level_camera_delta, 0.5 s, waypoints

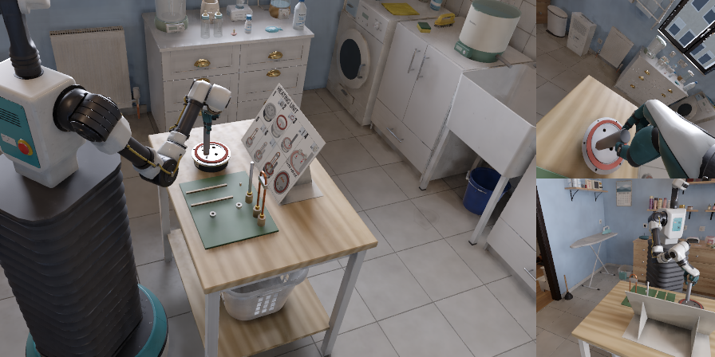R -135 1044 1472, -1 100 0, -31 -1 95, 10, tips 15 29 124, 15 63 125, 7 45 63, -10 42 56, -22 42 51. Base. Camera 1233, 6 65 76, 100 -9 0

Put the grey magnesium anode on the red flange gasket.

R502508498500500500490t501514496i502487496m500500500r500499501l501499501 B500500500
